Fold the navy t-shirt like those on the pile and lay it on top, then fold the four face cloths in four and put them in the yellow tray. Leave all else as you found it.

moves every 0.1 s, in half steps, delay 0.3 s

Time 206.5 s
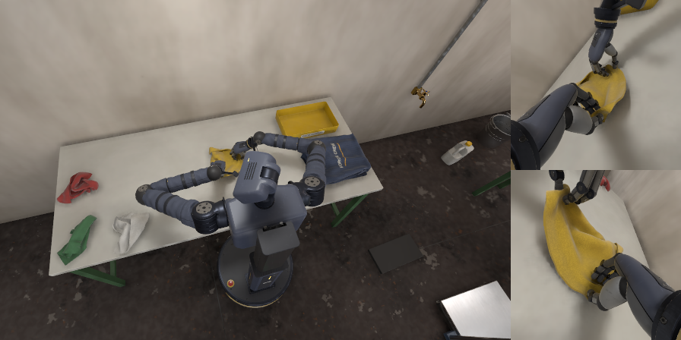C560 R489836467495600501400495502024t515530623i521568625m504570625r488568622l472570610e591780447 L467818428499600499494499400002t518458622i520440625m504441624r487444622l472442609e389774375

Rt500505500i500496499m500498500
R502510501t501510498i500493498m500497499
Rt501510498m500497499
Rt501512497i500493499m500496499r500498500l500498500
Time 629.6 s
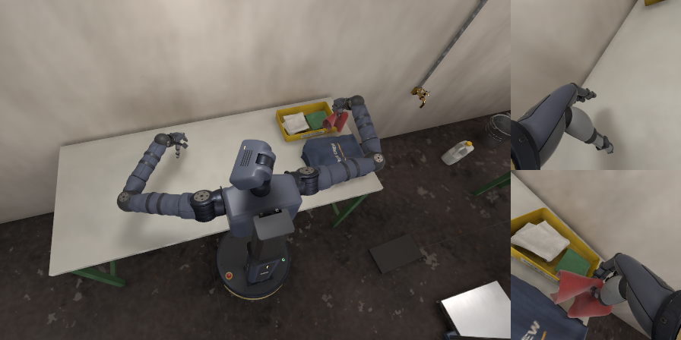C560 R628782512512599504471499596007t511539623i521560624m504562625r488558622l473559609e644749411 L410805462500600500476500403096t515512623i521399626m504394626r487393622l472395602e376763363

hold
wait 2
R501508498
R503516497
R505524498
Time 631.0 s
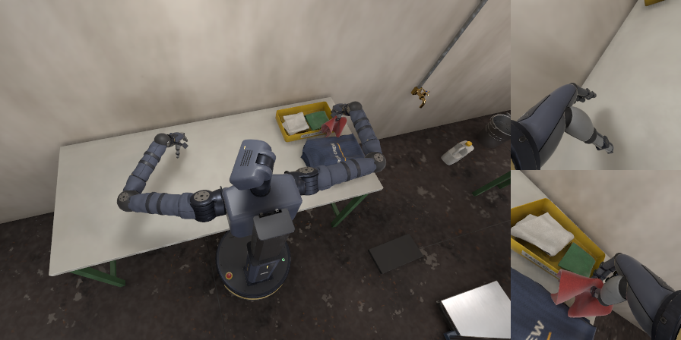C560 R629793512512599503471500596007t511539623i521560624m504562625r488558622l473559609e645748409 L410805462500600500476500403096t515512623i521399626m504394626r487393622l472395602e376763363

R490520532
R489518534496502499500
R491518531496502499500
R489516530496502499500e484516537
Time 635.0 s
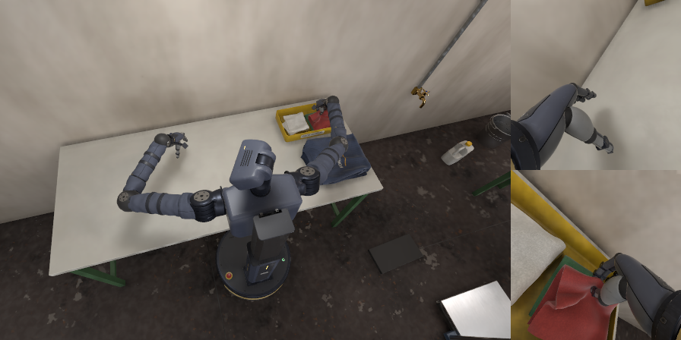C560 R618823549515599500476504597006t511540623i521560624m504562625r488557622l473559609e616770447 L410805462500600500476500403096t515512623i521399626m504394626r487393622l472395602e376763363

R494514511501500498500
R495510507
Ri500493498
R499502502
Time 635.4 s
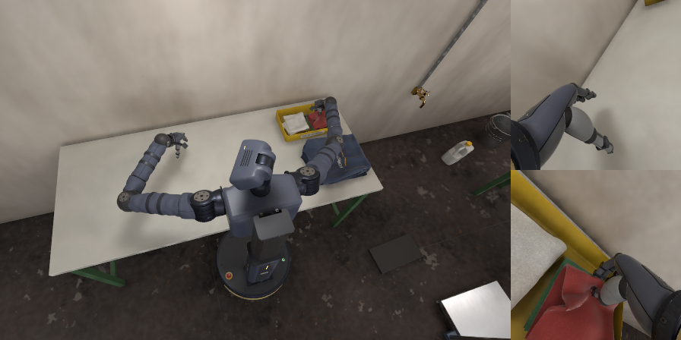C560 R616827552515599501475503597006t511540623i521560624m504562625r488557622l473559609e612772450 L410805462500600500476500403096t515512623i521399626m504394626r487393622l472395602e376763363

hold
hold
hold
hold
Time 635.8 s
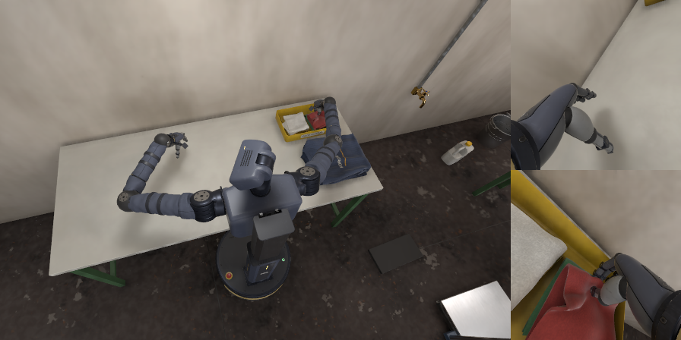C560 R616827553516599501475503597007t511539623i521560625m504562625r488557622l473559609e610772451 L410804462500600500476500403096t515512623i521399626m504394626r487393622l472395602e376763363

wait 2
R496504500
R493504502
R492504503
R494502504500502500500
R496502505
R498502506502500501500
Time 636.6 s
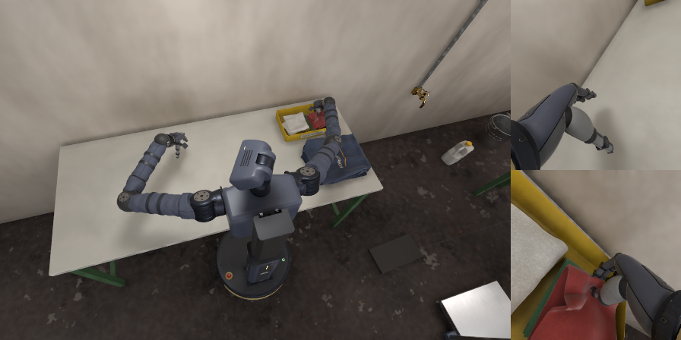C560 R615828553516599501475503597007t511539623i521560625m504562625r488557622l473559609e610772451 L410804462500600500476500403096t515512623i521399626m504394626r487393622l472395602e376763363

R498502506t505508498i499495499m500496499r500500499l500501500
R499502504504500501500t504498500i500501500m500500499r500505500l500505500
R499500504t504490501i500505500m500503500r500508500l500507500
R500500504504500501500t504491501i500504500m500502500r500506500l500506500
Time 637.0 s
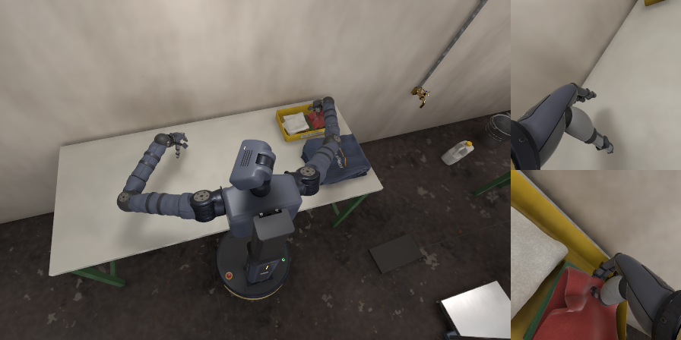C560 R615828554516599501476503597007t511539623i521560625m504562625r488557622l473559609e609772452 L410804462500600500476500403096t515512623i521399626m504394626r487393622l472395602e376763363

R498500506506500502500t503486501i500509500m500507500r500508500l500508500
R499500504t503489501i500504500m500504500r500504500l500505500
R501498503504500501500t503484500i500508500m500508500r500508500l500509500
R500498504504500501500t502487500r500506500
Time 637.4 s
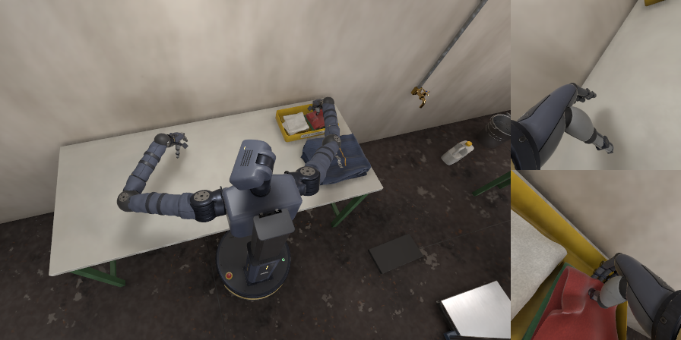C560 R614828555515599504476500597017t514532623i521564625m504564625r488564622l473565610e609772452 L410805462500600500476500403096t515512623i521399626m504394626r487393622l472395602e376763363

Rt501489500
hold
Rt500497500
Rt500500501
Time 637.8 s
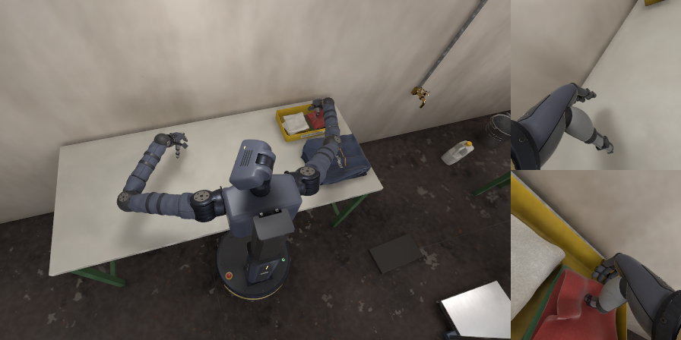C560 R614827556514599507476497597039t516518624i521572625m504572625r488572622l473574610e609773451 L410805462500600500476500403096t515512623i521399626m504394626r487393622l472395602e376763363

Rt500501501
R500498500t500502501
R500494500t499503500
R501486498t499502500r500497500l500497500
R501478498t500507499i500498500m500498500r500494500l500494500
R503474497t500503500i500501500m500501500r500501500l500501500
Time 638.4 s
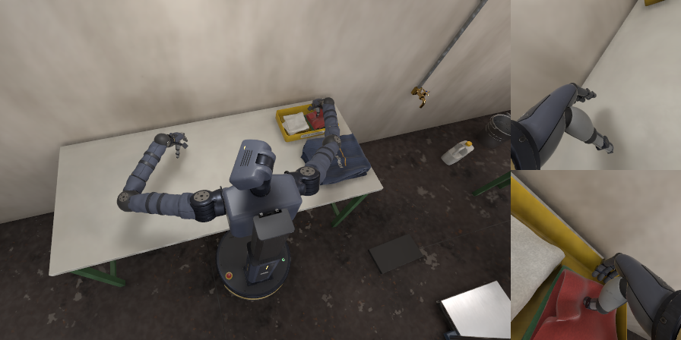C560 R614827556514599507476497597043t516515625i521573625m504573625r488574622l473576610e609773452 L410805462500600500476500403096t515512623i521399626m504394626r487393622l472395602e376763363

R502470494e519484490
R503468493t499499500i500503500m500503500r500505500l500506500
R502470488t499499500r500503500
R504472484498500499500t500498500i500502500m500502500r500503500l500503500
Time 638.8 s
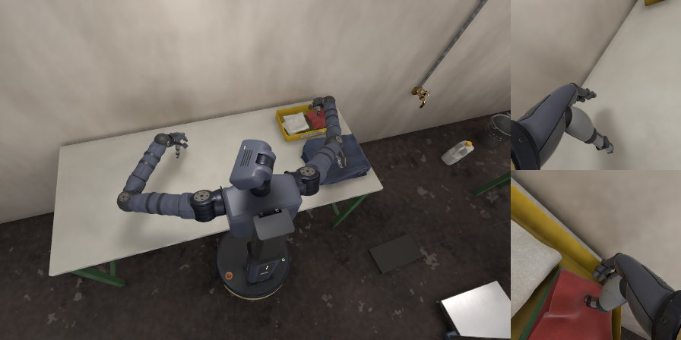C560 R614823556514599507476497597037t516520624i521572625m504572625r488570622l473572610e611771451 L410805462500600500476500403096t515512623i521399626m504394626r487393622l472395602e376763363

R505474481497500501500t500498500
R507474477497500501500t500498500i500502500m500502500r500502500
R507478475497500501500
R507482475496500500500t500499500l500501500
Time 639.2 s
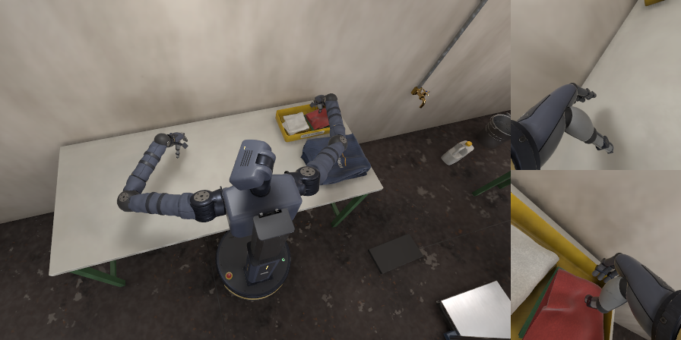C560 R615817553515599506476497597042t515519624i521575625m504575625r487576622l472578610e616769448 L410805462500600500476500403096t515512623i521399626m504394626r487393622l472395602e376763363

R506488479t500499500
R504492484
R501496492
hold
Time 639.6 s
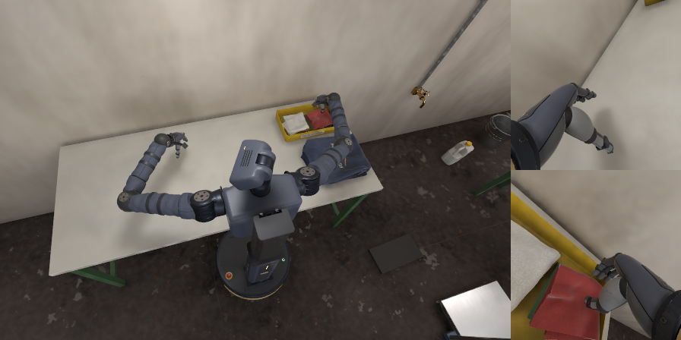C560 R616812548514599504476499597045t515517624i521577625m504577625r487577622l472579610e621767444 L410804462500600500476500403096t515512623i521399626m504394626r487393622l472395602e376763363

hold
hold
R504504495
R506510489499500502500
R509516486
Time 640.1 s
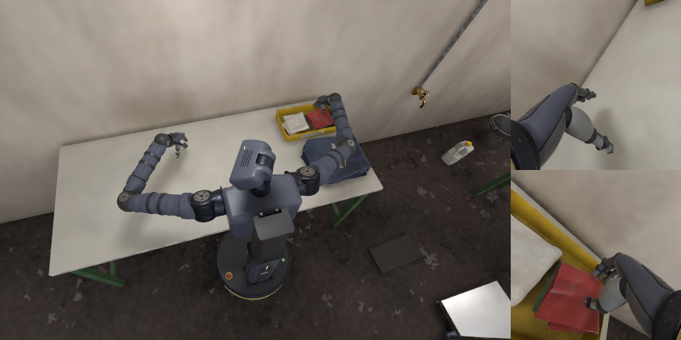C560 R617811546514599504476500597046t515516624i521577625m504577625r487577622l472580610e623766442 L410805462500600500476500403096t515512623i521399626m504394626r487393622l472395602e376763363

R511520483499500502500
R512526481499500502500
R513530483499500502500
R510532485499500504500
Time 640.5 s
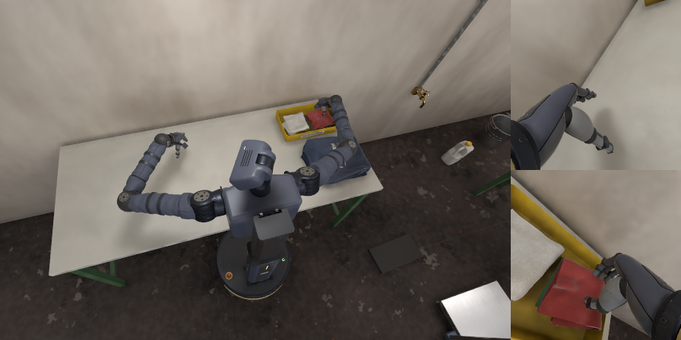C560 R618813544513599503476500597046t515516624i521577625m504577625r487577622l472580610e625767440 L410805462500600500476500403096t515512623i521399626m504394626r487393622l472395602e376763363

R509534488
R507534492499500502500
R505530493
R504524495499500502500
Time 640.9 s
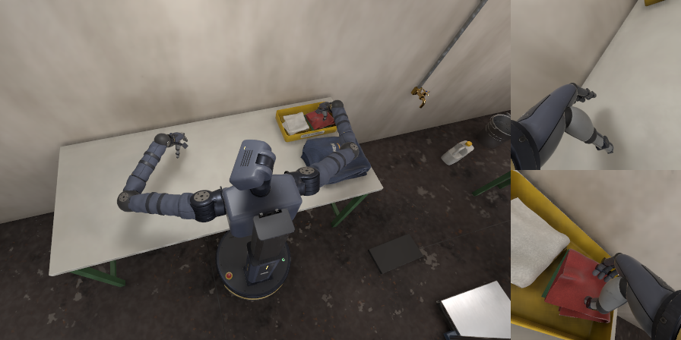C560 R621820540511599503476500597046t515516624i521577625m504577625r487577622l472580610e627768437 L410805462501600500476500403096t515512623i521399626m504394626r487393622l472395602e376763363

R503516497
R501510498
hold
hold
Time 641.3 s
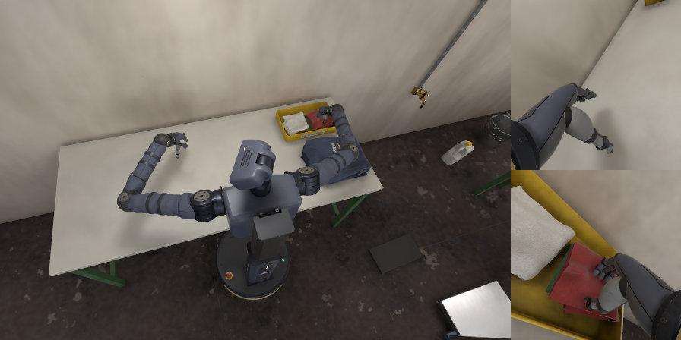C560 R622826539510599502476500597046t515516624i521577625m504577625r487577622l472580610e628770436 L410805462500600500476500403096t515512623i521399626m504394626r487393622l472395602e376763363

hold
hold
Ri500500501
R500502500
hold
hold
Rt500499500
hold
hold
Ri500500499
hold
R500502500t501499500
Ri500501500
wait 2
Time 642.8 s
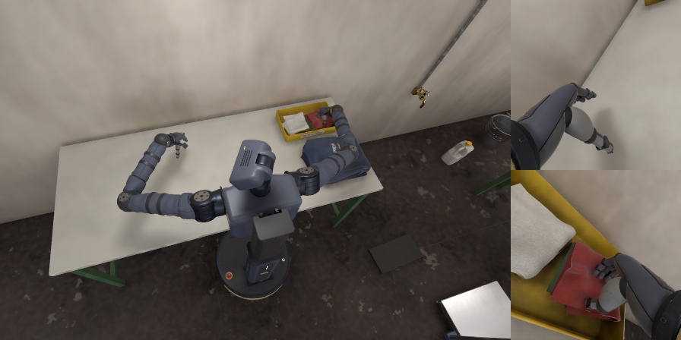C560 R622827539510599502476500597046t515516624i521577625m504577625r487577622l472580610e628771436 L410805462500600500476500403096t515512623i521399626m504394626r487393622l472395602e376763363

hold
R500502500
R500504500
R500506500
R500506500t500499500m500501500r500501500
R500504500500498500500
R499504497l500501500
Ri501501500m499501500
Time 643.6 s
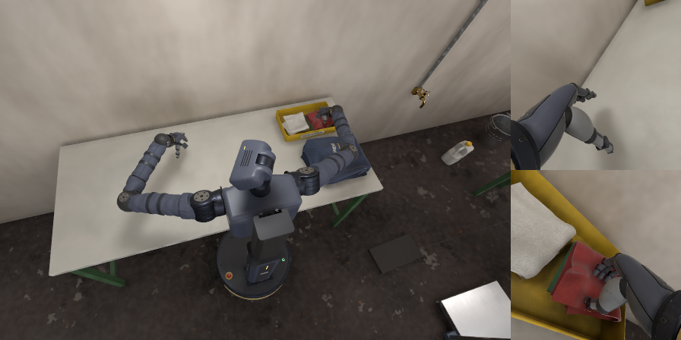C560 R622828539510599502476500597046t515516624i521577625m504577625r487577622l472580610e627771436 L410805462500600500476500403096t515512623i521399626m504394626r487393622l472395602e376763363

R498504499t500498500i501502500m499502500r500501500l500502500
R496504499
R494504498t500497500i500502501m500502501r500501500
R492504499i500502501r500501500
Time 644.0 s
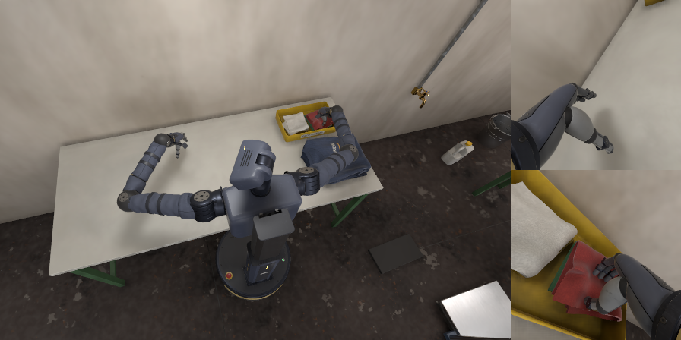C560 R622828539510599503475500597047t515516624i521578625m504578625r487578622l472580610e628771436 L410805462500600500476500403096t515512623i521399626m504394626r487393622l472395602e376763363

R492504499i500503501m501502501r500501500
R490502498t500498500m501502500r500501500
R488502498t500498500m501502500r500501500l500501499
R486504497
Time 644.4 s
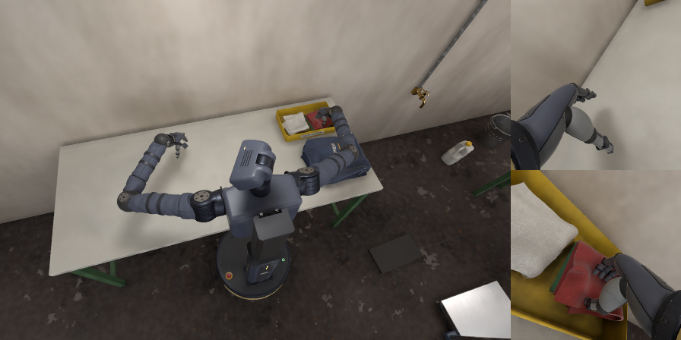C560 R621828538510599503475500597050t515514624i521579626m503579626r487579622l472582610e628771435 L410804462500600500476500403096t515512623i521399626m504394626r487393622l472395602e376763363

R486504497t501498501i501503500m500502500r500501500l500502500
R484502496i501503499r500501500
R484502496t501499500
hold
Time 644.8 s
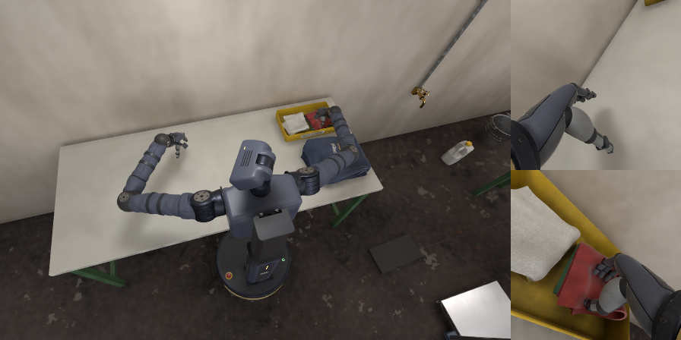C560 R619828538510599503475500597053t514512624i521580626m504581626r487580622l472582609e628771435 L410804462500600500476500403096t515512623i521399626m504394626r487393622l472395602e376763363

Rt501503500i500498500m500499500r500495500l500494500
R496502500t501508499i500495500m500497499
Rt501512499i500493500m500496499
Rm500496500r500497500l500498500
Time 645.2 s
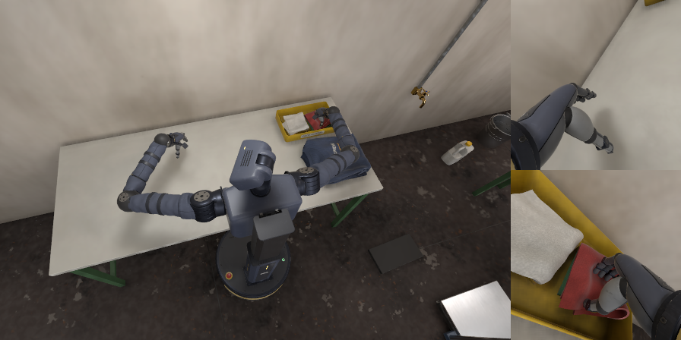C560 R617828537510599503475500597056t515511625i521582625m504582625r487581622l472584610e629771435 L410804462500600500476500403096t515512623i521399626m504394626r487393622l472395602e376763363

Rt500505500i500495500m500496500r500497500l500497500
R498502499m500496500r500496500l500496500
Rt501500500i500497500r500496500l500496500
Rt501500500r500496500l500496500
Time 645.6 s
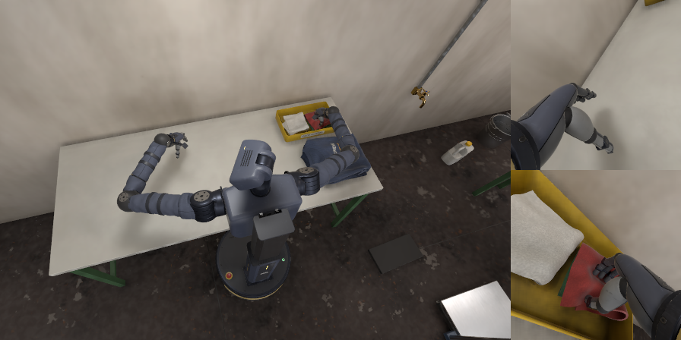C560 R616828537510599503475500597044t515520624i521577625m504579625r487576622l472578609e628771435 L410805462500600500476500403096t515512623i521399626m504394626r487393622l472395602e376763363

Rm500498500
hold
R500496500t500499500r500499500
R500488500r500499500
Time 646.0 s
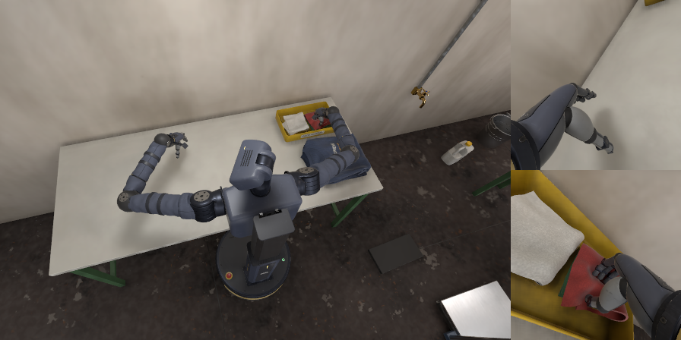C560 R616828537510599503475500597041t515520624i521576625m504576625r487571622l472573609e628771435 L410805462500600500476500403096t515512623i521399626m504394626r487393622l472395602e376763363

R498476499i500499500m500500501r500501500l500501500
R498466499r500503500l500503500
R500458500t500492500i500508500m500509500r500512500l500513500
R499452502t500496500i500506500m500506500r500508500
